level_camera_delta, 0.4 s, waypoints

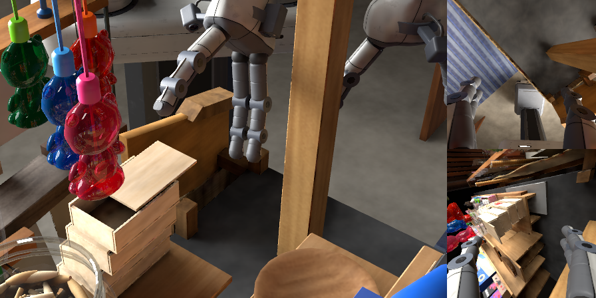R -9 452 595, -28 64 -71, 53 72 44, 126, tips 0 -75 146, 12 74 147, -12 74 147. L 196 486 681, 0 100 0, -99 0 -14, 126, tips 0 75 145, 12 -74 147, -12 -74 147. Camera 665, 1 63 78, 100 -1 0

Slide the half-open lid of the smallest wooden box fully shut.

R495499484496499501500i500500500m500500500 L500500500500500500500
